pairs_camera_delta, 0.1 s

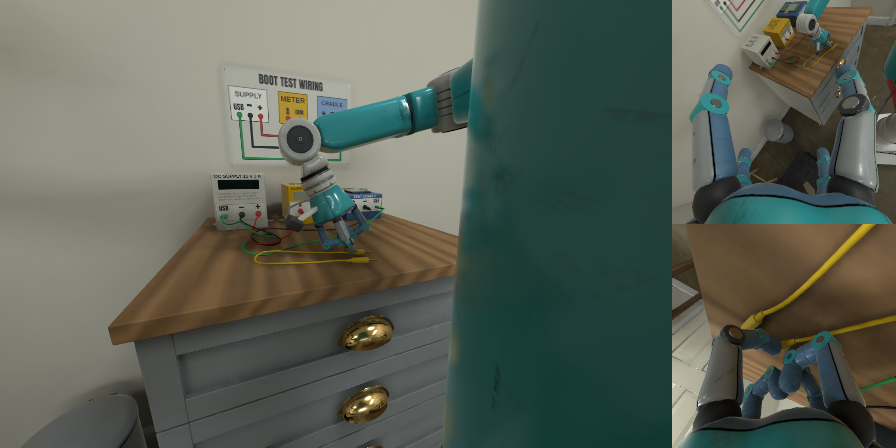R 33 50 427, 45 86 24, -6 -23 97, 8, tips 0 -13 108, 6 0 74, 0 8 107, -5 0 74. L -328 -257 -99, 20 35 92, 97 -20 -13, 126, tips 0 73 123, 73 0 123, 0 -73 123, -73 0 123. Base. Head -58 13. Camera 156, 0 -97 -23

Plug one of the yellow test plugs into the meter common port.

R: position x=-1 y=+9 z=+5 rotation rx=+0.0 ry=+0.0 rz=+0.1 grip=+9 thumb thumb_x=+0 thumb_y=-3 thumb_z=+3 index index_x=+87 index_y=+0 index_z=+37 middle middle_x=+0 middle_y=+6 middle_z=+4 ring ring_x=-85 ring_y=+0 ring_z=+39 | L: position x=+0 y=+0 z=+0 | head pan=+0.1 tilt=+0.0
